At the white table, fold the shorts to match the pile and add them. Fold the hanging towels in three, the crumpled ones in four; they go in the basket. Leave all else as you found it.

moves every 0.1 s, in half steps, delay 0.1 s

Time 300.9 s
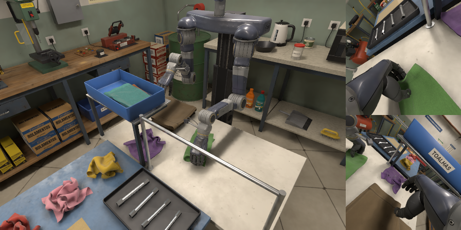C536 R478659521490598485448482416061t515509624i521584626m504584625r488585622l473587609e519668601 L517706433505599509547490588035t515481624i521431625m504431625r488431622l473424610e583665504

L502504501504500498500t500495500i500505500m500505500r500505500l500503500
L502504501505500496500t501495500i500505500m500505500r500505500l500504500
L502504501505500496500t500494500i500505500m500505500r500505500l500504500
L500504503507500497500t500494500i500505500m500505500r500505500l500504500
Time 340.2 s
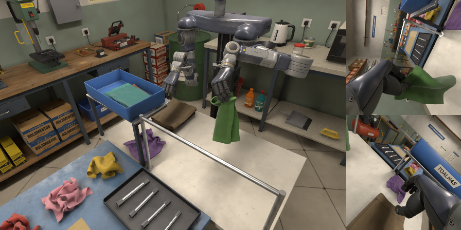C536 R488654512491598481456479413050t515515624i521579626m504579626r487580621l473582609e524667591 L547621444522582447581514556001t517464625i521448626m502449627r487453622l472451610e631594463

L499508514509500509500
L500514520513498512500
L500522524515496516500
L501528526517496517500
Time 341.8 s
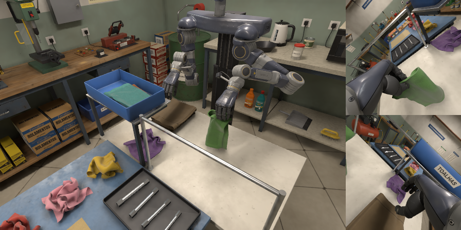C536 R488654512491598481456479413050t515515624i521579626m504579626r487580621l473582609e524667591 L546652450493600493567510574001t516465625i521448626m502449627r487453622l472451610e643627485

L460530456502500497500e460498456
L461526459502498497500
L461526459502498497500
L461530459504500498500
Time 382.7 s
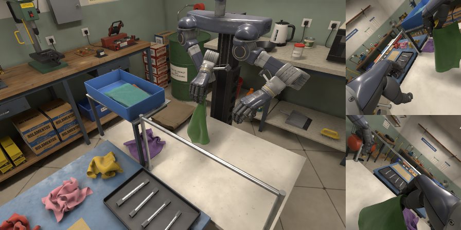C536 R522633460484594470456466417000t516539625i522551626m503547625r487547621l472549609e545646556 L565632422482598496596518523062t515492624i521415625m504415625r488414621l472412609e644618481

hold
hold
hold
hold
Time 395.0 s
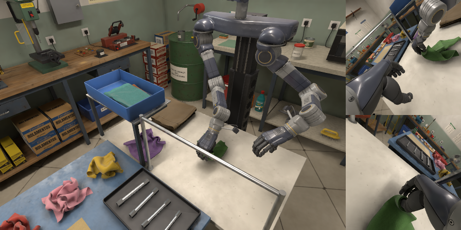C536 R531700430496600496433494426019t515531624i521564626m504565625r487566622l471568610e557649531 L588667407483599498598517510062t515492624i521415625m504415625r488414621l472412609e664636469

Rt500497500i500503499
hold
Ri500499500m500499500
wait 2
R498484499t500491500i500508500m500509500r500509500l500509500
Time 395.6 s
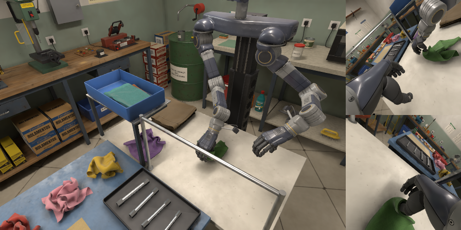C536 R531700430496600496433494426031t515524624i521570625m504569625r487569622l472571609e557649531 L588667407483599498598517510062t515492624i521415625m504415625r488414621l472412609e664636469

R496468495t500487500i500512500m500513500r501512500l501511500
R496452492r501511500
R495444494r500506500l500506500
R494440501500498500500i500502500
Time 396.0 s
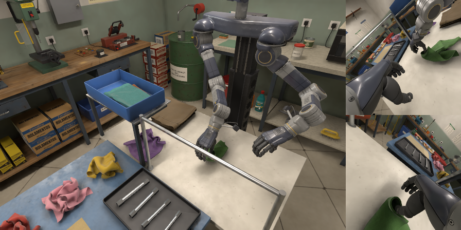C536 R530694429496600496433494426052t515513624i521580625m504581625r488580622l473581609e557647530 L588667407483599498598517510062t515492624i521415625m504415625r488414621l472412609e664636469

R490440510500494500500
R483444527496490502500
R473446540495486504500e507522527
R466448550495480504500
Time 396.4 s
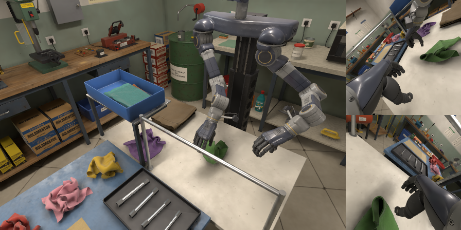C536 R528682430496600495436493423056t515511624i521582625m504582625r487583622l472585609e558648531 L588667406483599498598517510062t515492624i521415625m504415625r488414621l472412609e664636469

R463454557495478504500
R461462561495478504500 L500498503
R461468561495478504500
R464476560496480502500
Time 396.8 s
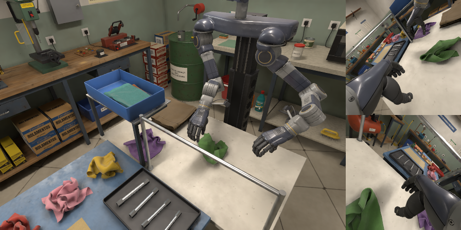C536 R520672442494599489449488415056t515511624i521582625m504582625r487583622l472585609e557654539 L588667407483599498598517510062t515492624i521415625m504415625r488414621l472412609e664636469

R468482558497484500500
R471486558499484502500
R471486560499484502500
R471488563497486500500
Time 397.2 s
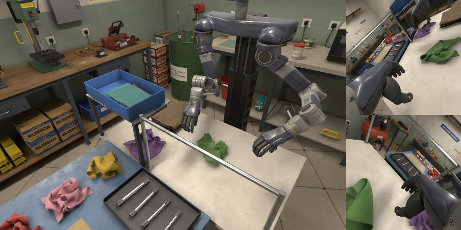C536 R513667454494599486462485409056t515511624i521582625m504582625r487583622l472585609e553660546 L588667407483599498598517510062t515492624i521415625m504415625r488414621l472412609e664636469

R472490566497486500500
R475490568500484500500
R477492570500484500500
R476494567500486500500e491510530
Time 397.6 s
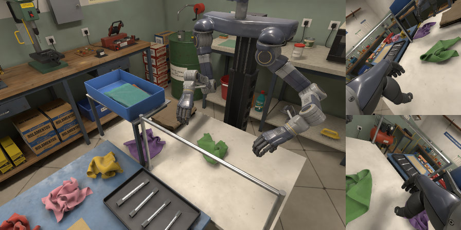C536 R507665468495599484473483405056t515511624i521582625m504582625r487583622l472585609e548664554 L588667407483599498598517510062t515492624i521415625m504415625r488414621l472412609e664636469

R479496564500488500500e493508527
R484498553500490500500
R487500538500494500500
R495500521
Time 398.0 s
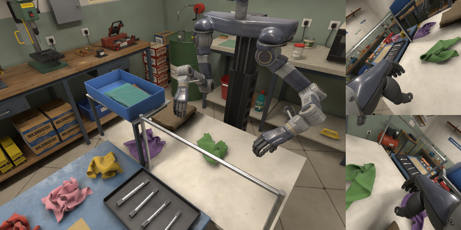C536 R503664481496598483482482403056t515511624i521582625m504582625r487583622l472585609e546666561 L588667407483599498598517510062t515492624i521415625m504415625r488414621l472412609e664636469

R499500509
hold
hold
hold
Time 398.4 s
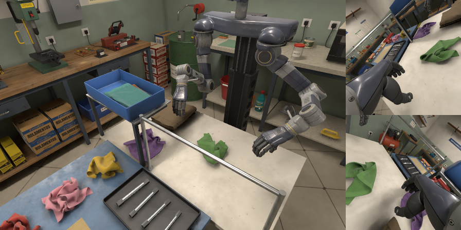C536 R502664484497598483483482403056t515511624i521582625m504582625r487583622l472585609e546666562 L588667407483599498598517510062t515492624i521415625m504415625r488414621l472412609e664636469

hold
L492498514499500502500t500490500i500509500m500508500r500509500l500508500
L481498526499500504500t500486500i500512500m500512500r500512500l500512500
L471502536500500507500t500487500i500512500m500512500r500512500l500511500
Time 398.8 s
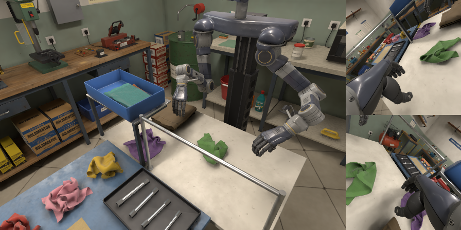C536 R502664483497598483483483403056t515511624i521582625m504582625r487583622l472585609e546666562 L587667408482598498598518510053t515487624i521420625m504419625r488419621l473418610e664636470

L465504541499500509500t500490500i500512500m500512500r500512500l500511500e497522525
L462508546499500509500t500491500i500505500m500509500r500505500l500504500e494524528
L459512547499500509500t500498500i500505500m500504500r500505500l500504500e489528532
L457514546499500509500t500498500i500503500m500503500r500503500l500504500e485530531
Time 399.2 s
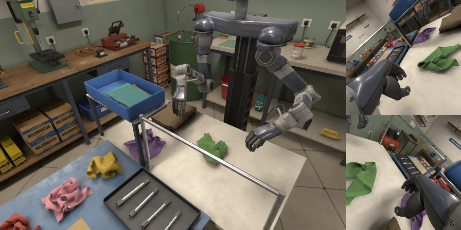C536 R502664484497598483483483403056t515511624i521582625m504582625r487583622l472585609e546666562 L579668417476597497596524510026t515473624i521432625m504433625r488431622l472429609e663641475

L458516544499500509500t500499500i500502500m500501500r500503500e484530533
L459518542499500509500t501486496i500507498m500504499e485528531
L459518539499500509500t500497500i500502500m500501500e517488507
L460520538499500509500t501489497i500507498m500503499e551442478
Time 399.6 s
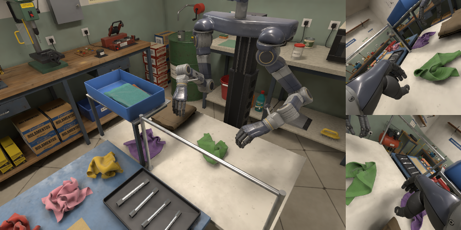C536 R502664484497598483483483403056t515511624i521582625m504582625r487583622l472585609e546666562 L569672426469595497595531510015t516466623i521438624m504436625r488434621l472433610e660648483

L466524537500500507500t499506502i500497501m500499501e540446475
L464530533500500507500e511482488
L459534529499500509500t499507502e498496489
L457540526499500509500e495494479
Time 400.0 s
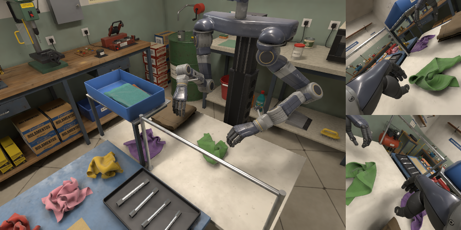C536 R502664483497598483483483403056t515511624i521582625m504582625r487583622l472585609e546666562 L560678433464593496593536510019t515470624i521436625m504436625r488434621l472433610e667639479

L458544521500500507500e490494470
L462548515499500504500e483502473
L470548508e476516485
L474548506e472528497
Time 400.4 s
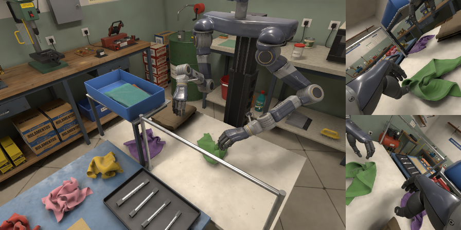C536 R502664483497598483483483403056t515511624i521582625m504582625r487583622l472585609e546666562 L552689437460592496591540510021t515471624i521435625m504436625r488434621l472433610e664639474

L478546504e472530502
L483538500e475526504
L490526497e482520504
L496514499e490510503
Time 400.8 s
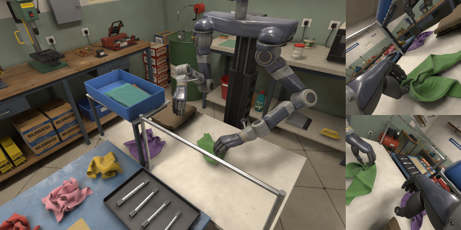C536 R502664484497598483483483403056t515511624i521582625m504582625r487583622l472585609e546666562 L547698436460591496591540510021t515471624i521435625m504436625r488434621l472433610e659645474

Le497502500
hold
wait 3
L500498500
hold
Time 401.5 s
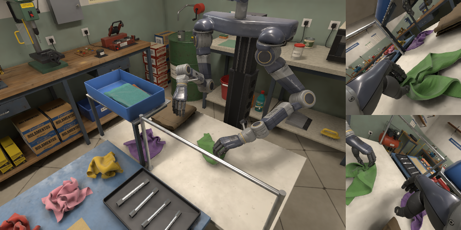C536 R502664484497598483483483403056t515511624i521582625m504582625r487583622l472585609e546666562 L547699436460591496591540510021t515471624i521435625m504436625r488434621l472433610e657646474

hold
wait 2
L500496503t500495500i500505500m500505500r500505500l500506500
L500494503
L500494503t500495500i500506500m500506500r500505500l500506500
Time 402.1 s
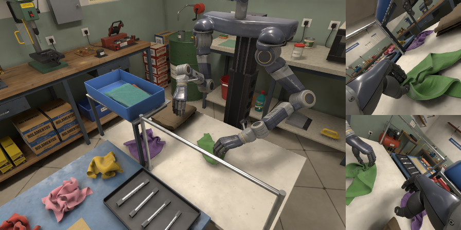C536 R502664484497598483483483403056t515511624i521582625m504582625r487583622l472585609e546666562 L547699436460591496591540510016t515469624i521438626m504438626r488437622l472436610e657646474

Lt500495500i500506500m500506500r500505500l500506500
Lt500496500i500506500m500506500r500505500l500506500
Lt500496500i500506500m500506500r500505500l500506500
Lt500495500i500506500m500506500r500505500l501506500
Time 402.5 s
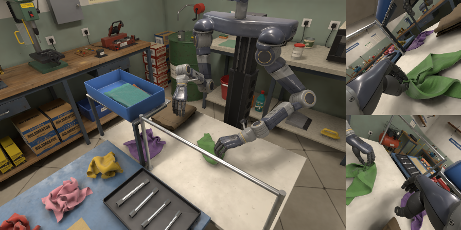C536 R502664484497598483483483403056t515511624i521582625m504582625r487583622l472585609e546666562 L547698436460591496591540510003t515463624i521445626m504445626r488443622l472444610e658646474

Lt500495500i500506499m500506500r500505500l501506500
Lt500494499i500507498m500506499r500505500
Li500504499m500503499r500506500l500503499
Lt502480493i499512496m501506497
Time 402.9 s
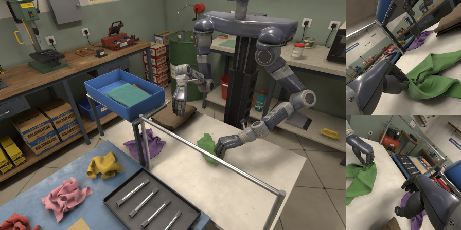C536 R502664484497598483483483403056t515511624i521582625m504582625r487583622l472585609e546666562 L547698436460591496591540510000t515463626i521448626m503450627r488449622l473450610e658646474

Lt504465484i498520491m502510494
Lt506457476i497525488m502513492
hold
hold
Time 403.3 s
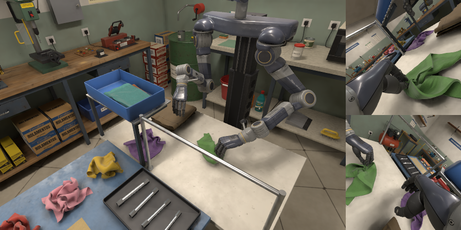C536 R502664484497598483483483403056t515511624i521582625m504582625r487583622l472585609e546666562 L547698436460591496591540510000t515460625i521449626m503450626r488453622l472451609e658646474

Lt506459476
L500494503i497524488m503513493
L502482501t506459476
L504468501
